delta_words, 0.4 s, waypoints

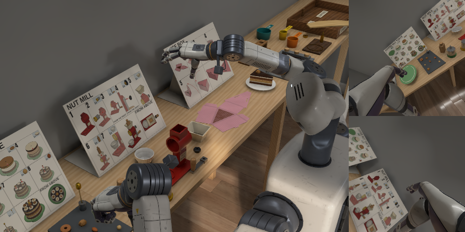R 19 720 1417, -45 81 38, -86 -51 7, 96, tips 15 -12 123, 24 105 124, 6 106 125, -10 40 66, -22 39 59. L -122 771 725, 0 100 0, 81 0 -58, 96, tips 15 12 123, 23 -106 124, 6 -106 125, -10 -40 66, -22 -39 59. Base. Camera 1956, 0 55 84, 100 -1 0

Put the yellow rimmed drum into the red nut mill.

R right 67 down 55 away 33 tipnear 18 cw 15 tipright 13t500500500i499500500m500500500r500500500l500500500 L right 0 tipaway 0t500500500i500500500m500500500r500500500l500500500
